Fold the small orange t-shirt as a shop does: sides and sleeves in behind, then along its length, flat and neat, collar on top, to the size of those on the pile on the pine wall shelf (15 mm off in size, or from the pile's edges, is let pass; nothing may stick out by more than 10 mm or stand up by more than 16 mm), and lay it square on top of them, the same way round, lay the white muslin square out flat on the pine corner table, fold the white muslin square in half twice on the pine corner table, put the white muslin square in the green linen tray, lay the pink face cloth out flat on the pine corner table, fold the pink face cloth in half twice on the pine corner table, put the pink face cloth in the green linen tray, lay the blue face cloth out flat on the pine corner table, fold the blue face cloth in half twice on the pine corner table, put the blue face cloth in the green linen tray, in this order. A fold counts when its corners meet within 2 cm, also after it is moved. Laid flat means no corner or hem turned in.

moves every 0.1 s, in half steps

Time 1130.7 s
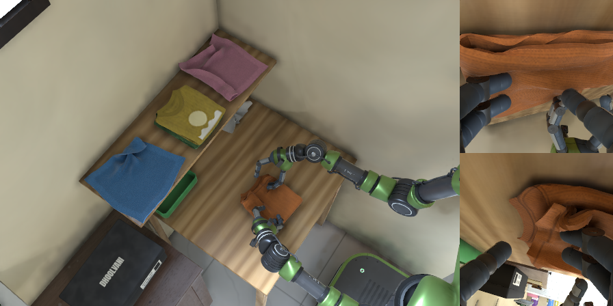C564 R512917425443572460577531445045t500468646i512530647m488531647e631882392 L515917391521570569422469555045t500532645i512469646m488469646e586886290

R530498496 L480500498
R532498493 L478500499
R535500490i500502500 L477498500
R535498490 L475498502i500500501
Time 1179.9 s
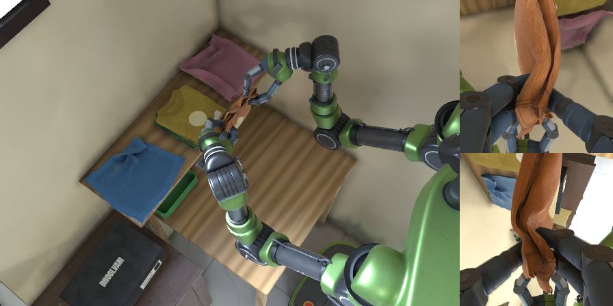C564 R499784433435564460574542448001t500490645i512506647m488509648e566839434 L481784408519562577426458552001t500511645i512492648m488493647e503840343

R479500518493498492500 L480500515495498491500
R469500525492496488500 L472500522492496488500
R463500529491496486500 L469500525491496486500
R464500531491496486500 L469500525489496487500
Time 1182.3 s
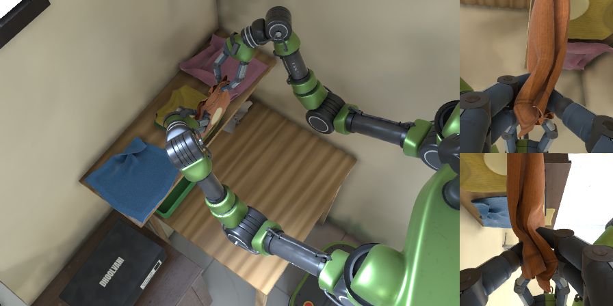C564 R479790448456570444584509446001t500490645i512506647m488510648e559822440 L463790422534568565416491553001t500511645i512492648m488493647e496826349

hold
hold
hold
hold
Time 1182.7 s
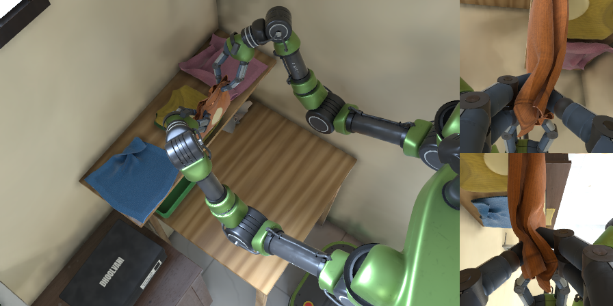C564 R479790448456570444584509446001t500490645i512506647m488510648e559822440 L463790422534568565416491553001t500511645i512492648m488493647e496826349

hold
hold
hold
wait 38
R505506496499500498500 L507504496499502498500
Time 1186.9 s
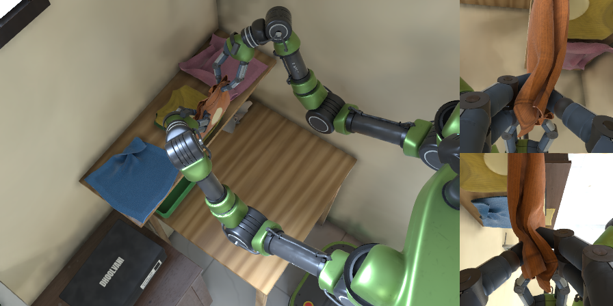C564 R479790448456570444584509446001t500490645i512506647m488510648e559822440 L463790422534568565416491553001t500511645i512492648m488493647e496826349

R509512495 L510512492
R512518492499500496500 L512518492497500497500
R514518491497500497500 L514520491497500497500
R512518492497500497500 L512518492497500497500
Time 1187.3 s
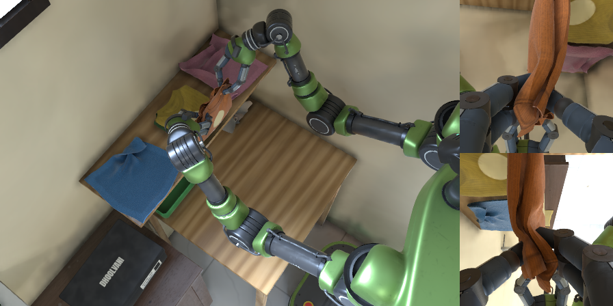C564 R481793447457571443584507446001t500490645i512506647m488510648e560824440 L464793421535568564416493554001t500511645i512492648m488493647e497828349

R511518494497500497500 L510518492497500497500
R504516499499500496500 L503516497
R499514503499500496500 L496514501499500496500
R489512506499500496500 L489512506499500496500
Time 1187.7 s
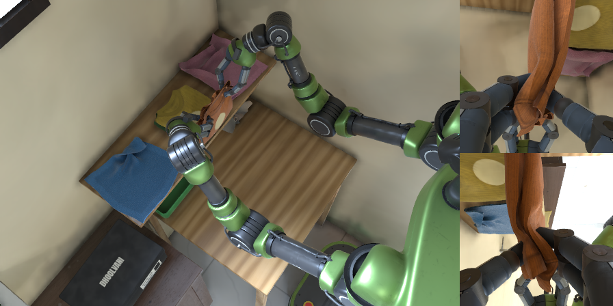C564 R481795447459571443584505446001t500490645i512506647m488510648e561826439 L464795421536568563416495554001t500511645i512492648m488493647e498830348

R484510510 L484510510499500496500
R479508513497500497500 L479508513497500497500
R476510517497500497500 L475508515497500497500
R474510517496500495500 L474508517496500495500
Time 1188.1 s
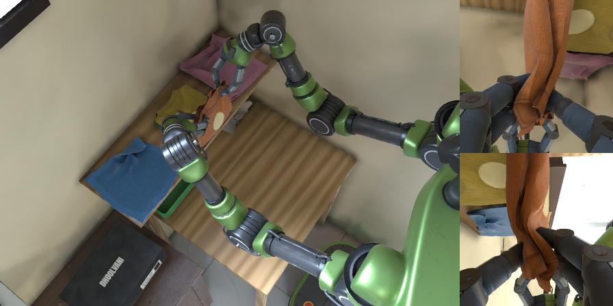C564 R477797449460571441584502446001t500490645i512506647m488510648e560824440 L461797423538568562416498554001t500511645i512492648m488493647e497829349

R472510518 L472510518
R472512518498500494500 L472512518498500494500
R474512517498500494500 L474514515498500494500
R475514515496500495500 L475514515496498495500
